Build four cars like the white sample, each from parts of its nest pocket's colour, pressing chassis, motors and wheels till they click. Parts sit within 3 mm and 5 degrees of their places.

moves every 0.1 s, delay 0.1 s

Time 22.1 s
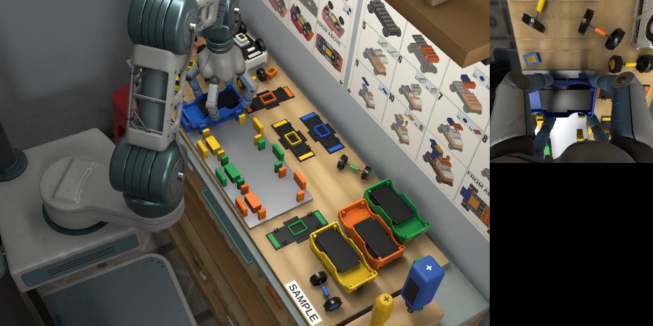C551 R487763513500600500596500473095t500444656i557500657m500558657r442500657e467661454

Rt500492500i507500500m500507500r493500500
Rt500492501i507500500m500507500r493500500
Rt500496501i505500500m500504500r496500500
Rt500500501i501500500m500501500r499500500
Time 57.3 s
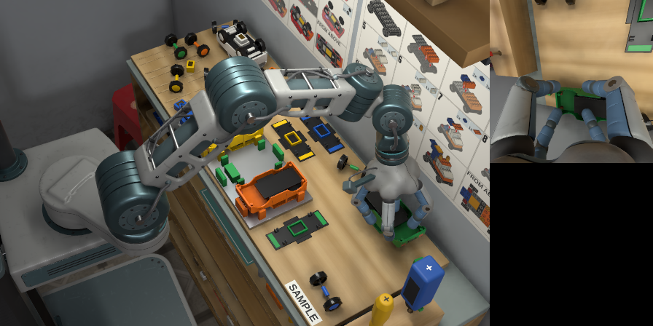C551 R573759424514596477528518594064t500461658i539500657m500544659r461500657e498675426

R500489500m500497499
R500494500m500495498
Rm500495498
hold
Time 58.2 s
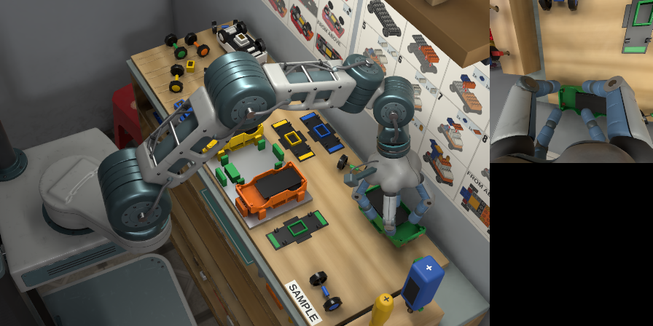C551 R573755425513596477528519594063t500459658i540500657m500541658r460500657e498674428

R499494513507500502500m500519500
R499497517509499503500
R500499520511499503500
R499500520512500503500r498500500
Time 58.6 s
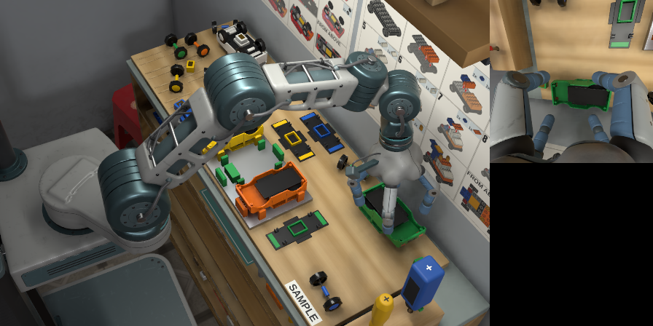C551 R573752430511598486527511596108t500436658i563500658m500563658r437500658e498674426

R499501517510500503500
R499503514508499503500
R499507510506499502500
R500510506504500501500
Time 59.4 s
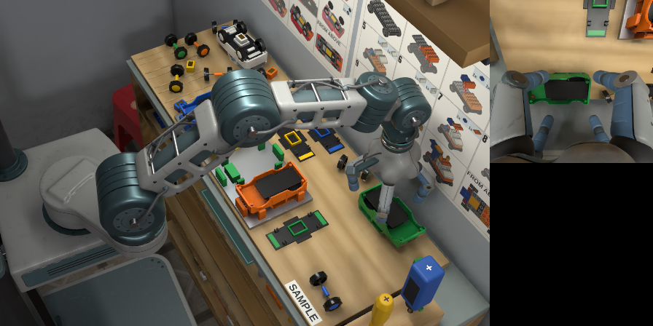C551 R573757440506600503526495596110t500435658i564500657m500564658r436500658e500677421

hold
hold
hold
R500504500
R500509500
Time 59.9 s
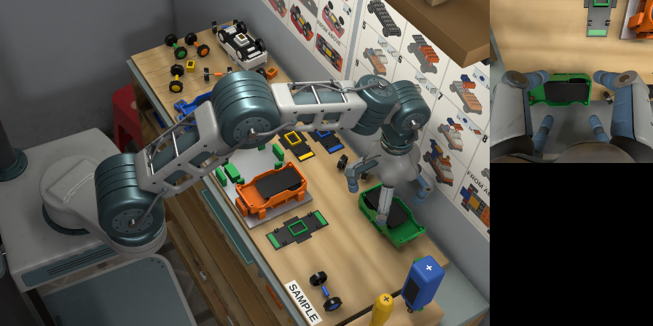C551 R573758440506600504526495596110t500435658i564500657m500564658r436500658e500678420

R501514500
R501515501
R501512501
R500508501
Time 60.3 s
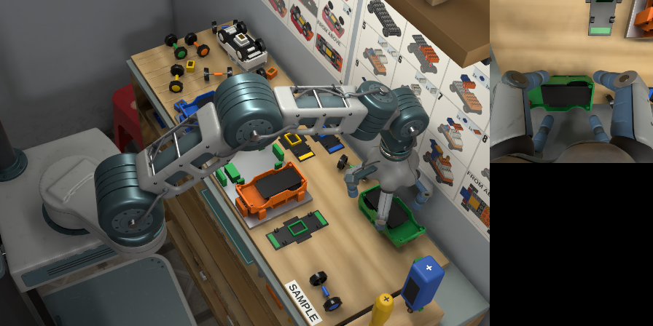C551 R573763440506600504526495596110t500435658i564500657m500564658r436500658e501679421

R500504500
hold
hold
Rt500512500i488500500m500488500r512500500
R500500500
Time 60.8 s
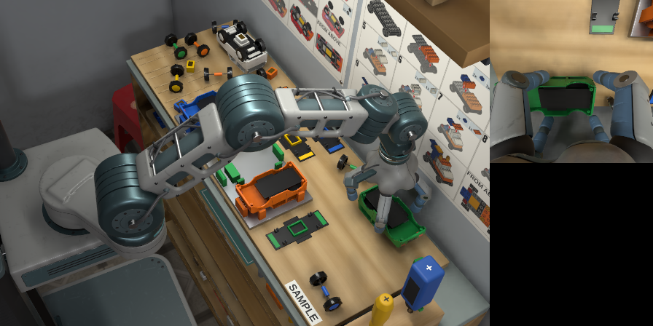C551 R573765440506600504526495596110t500435658i564500657m500564658r436500658e502680421

Rt500501500i499500500m500499500r501500500
Rt500512498i480500497m500479497r520500497
Rt500527493i458500488m500458488r542500488
Rt500538489i444500478m500444478r556500478
Rt500535489
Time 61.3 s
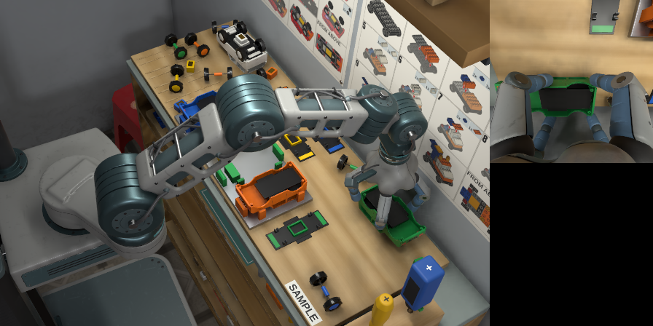C551 R573765440506600504526495596092t500445657i555500657m500556657r444500657e502680421

Rt500534490i447500479m500447479r553500479
Rt500532491i449500480m500449480r551500480
Rt500531492i451500482m500451482r549500482
Rt500530492i452500482m500452482
Ri452500483m500452483r548500483
Ri453500483r547500483
R500498500m500453483
R499495500
R496486502499503500500
R490474505499507500500
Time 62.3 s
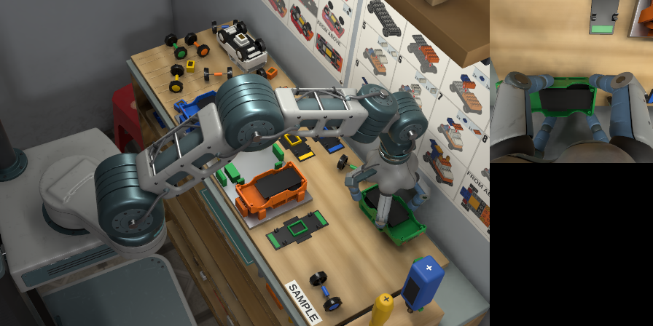C551 R573764440506600504526495596091t500445657i555500657m500555657r445500657e502680421

R481464511500514500500
R468460516500523501500
R458464522500530502500
R451473526500534502500
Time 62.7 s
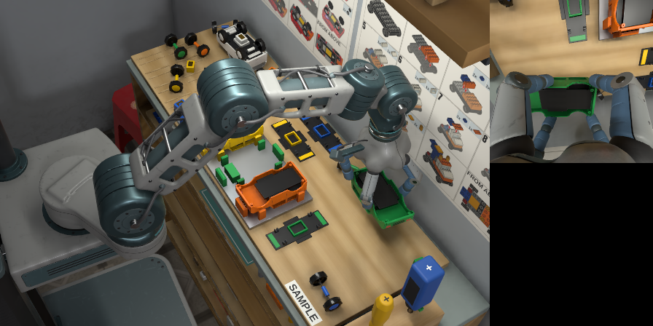C551 R565751444506600502545495589091t500445657i555500657m500555657r445500657e493671422

R448485527500536501500
R447494528500538501500e466485502
R447498528500538501500e470490501
R446500528499538501500
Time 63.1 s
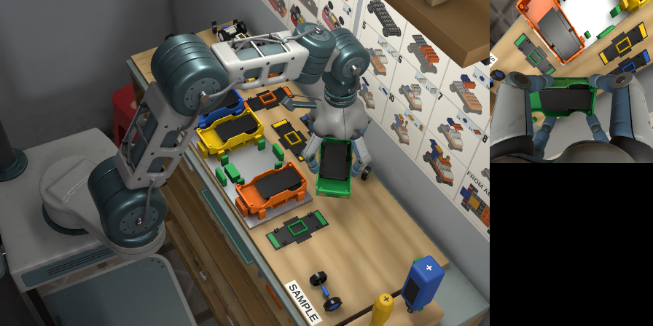C551 R544743455506600499584495554091t500445657i555500657m500555657r445500657e478661423

R447501528499537501500
R449501528500536500500
R455504524500532500500
R463509519500526500500
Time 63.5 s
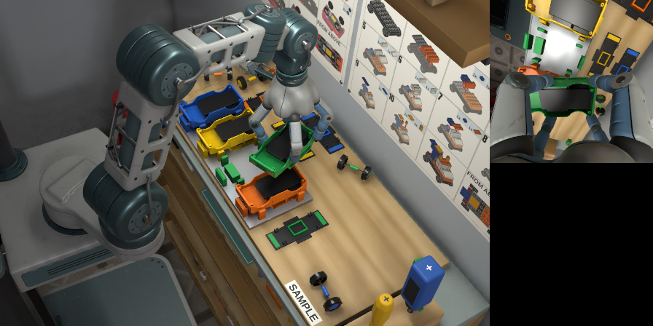C551 R522743467505600495600495503091t500445657i555500657m500555657r445500657e466657424

R474516514500518501500t500529493r547500484
R486522508500510501500
R494521503500504500500
R498513501
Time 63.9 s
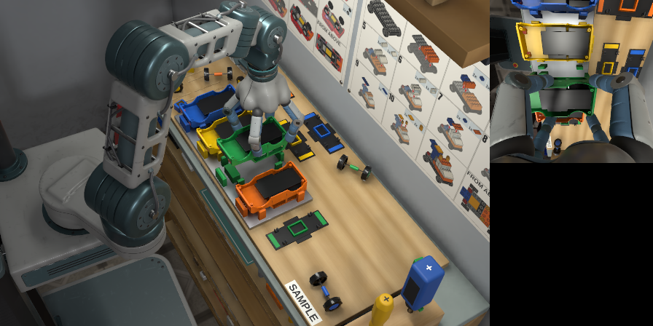C551 R510749473504600494597495474091t500445657i555500657m500555657r445500657e464657427

R500506500
hold
hold
hold
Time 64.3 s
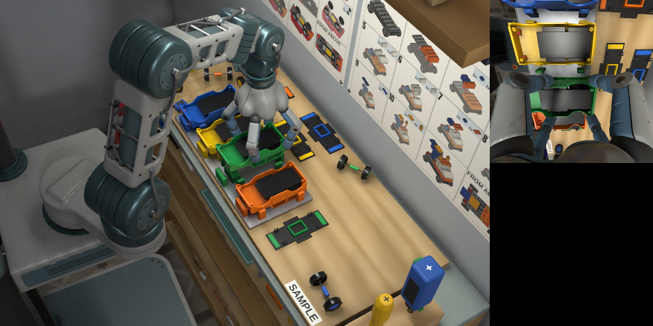C551 R509753473504600494596495474091t500445657i555500657m500555657r445500657e465658428

R499503499501500501500
R498508499502500501500
R499512499
R500514500
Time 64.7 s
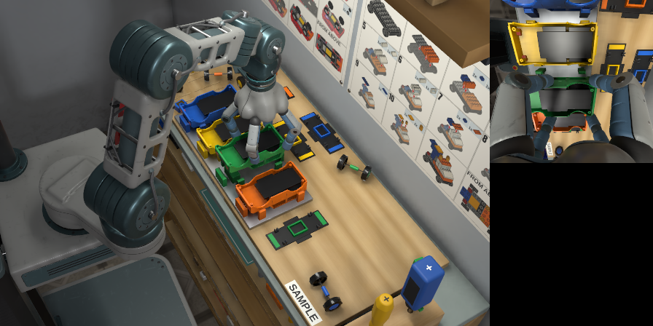C551 R509755473503600495596496473091t500445657i555500657m500555657r445500657e465658427

R500514500
R500513500
R500510500
R500508500
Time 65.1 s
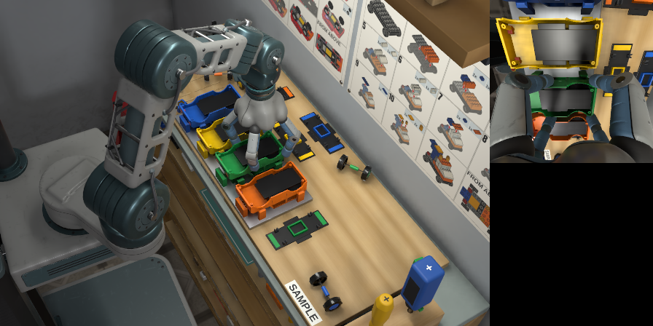C551 R509761473503600495596496474091t500445657i555500657m500555657r445500657e467659429

R500505500
R500502500
hold
R500501500500500500500
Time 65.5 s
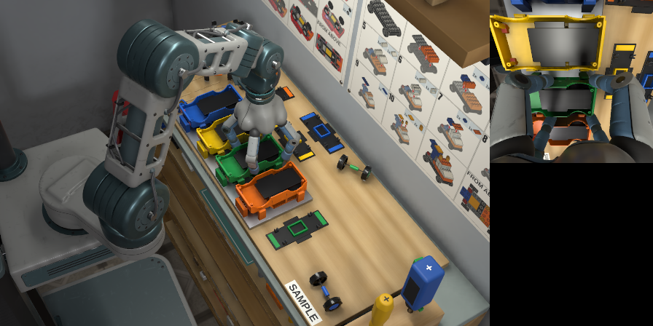C551 R509763473503600495596496474091t500445657i555500657m500555657r445500657e467659430

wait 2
Rt500515498i475500495m500475495r525500495
Rt500499500i499500500m500500499r499500500
Rt500498500i502500500m500502500r498500500
Rt500497500i504500500m500504500r496500500
Rt500493500i507500500m500507500r493500500
Rt500493500i507500500m500507500r493500500
Rm500505500r495500500
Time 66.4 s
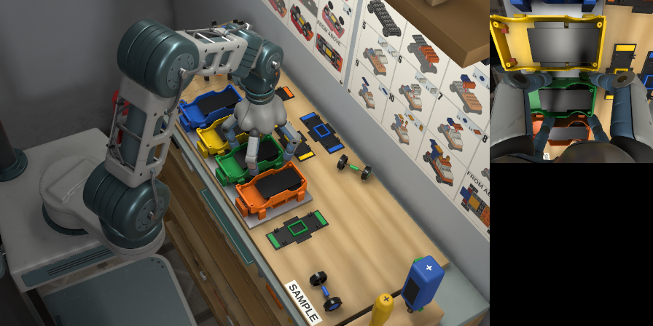C551 R509763473503600495596496474101t500440657i560500657m500560657r440500657e467659430

Rt500499500i501500500m500501500r499500500
Rt500500501
R500499500t500501501r501500500
R500497500
R500495500
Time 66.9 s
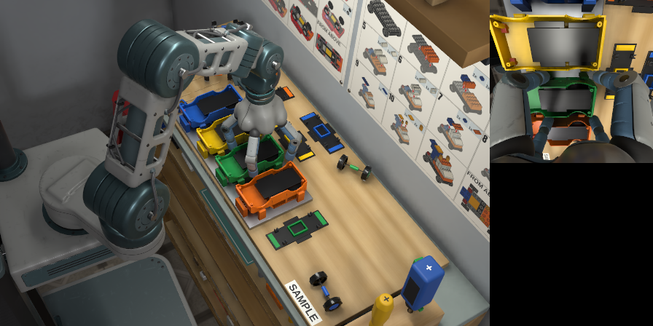C551 R509763473503600495596496474109t500436658i564500657m500564657r436500657e467659430

R500489501
R501481501
R505474504t500511500i488500500m500487500r512500500
R510471510
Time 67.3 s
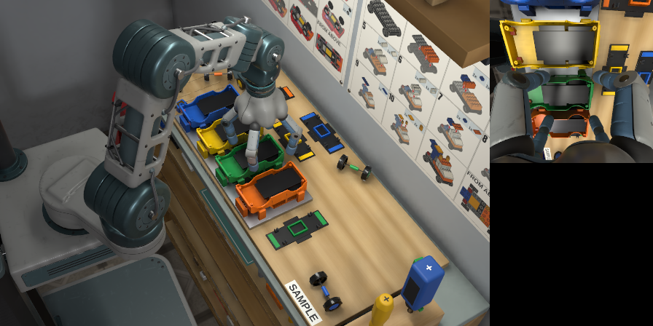C551 R509757473503600496596496474108t500437658i563500657m500564657r436500657e466658428

R517478518501500501500t500512500i488500500m500488500r512500500
R524489525502501502500t500512500i488500500m500488500r512500500
R528503528502501502500t500504499i495500499m500495499r505500499
R529516530502500501500t500516496i475500494m500475494r525500494e528518528
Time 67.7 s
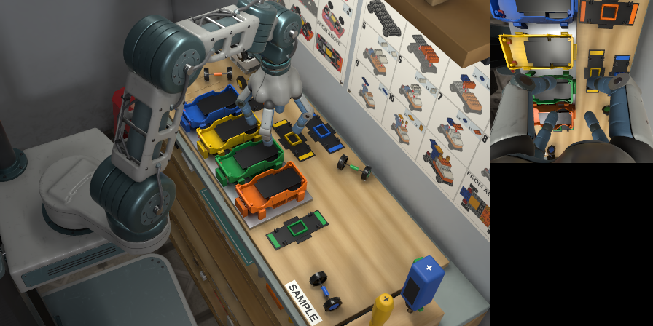C551 R517749482501600498596498473076t500453658i548500658m500548657r451500657e470659432

R526525527502500501500t500504500i495500500m500495500r505500500e527520526
R520531520t500503500i496500500m500496500r504500500e523518523
R513531514t500496502i507500503m500507503r494500503e515515516
R507526507i504500501
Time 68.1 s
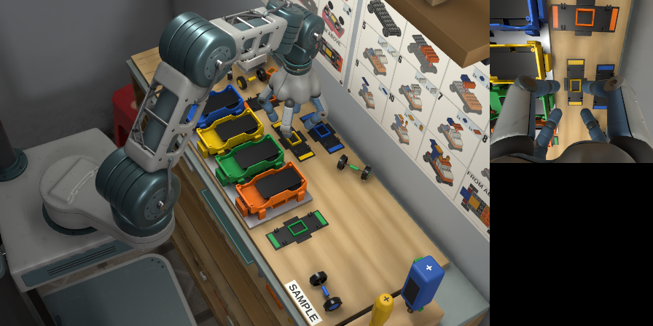C551 R527760492499600499596500473061t500459657i539500656m500539656r461500656e481666443

R503517502m500503501r497500501
R501509500501500500500
R500504500
hold
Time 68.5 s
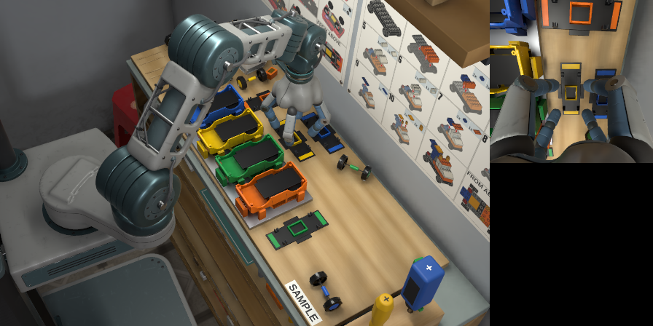C551 R529767493499600500596500473066t500457658i542500657m500542658r458500658e484670446

hold
hold
R499504499
R500509499500500499500
R500514499
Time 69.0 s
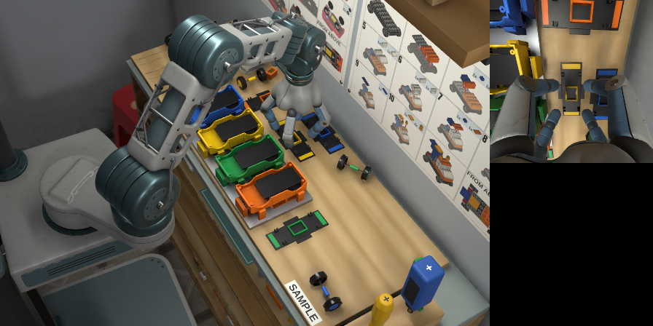C551 R528768493500600500596500473066t500457658i542500657m500542658r457500658e484670446

R500516499
R500513499
R500508500
hold
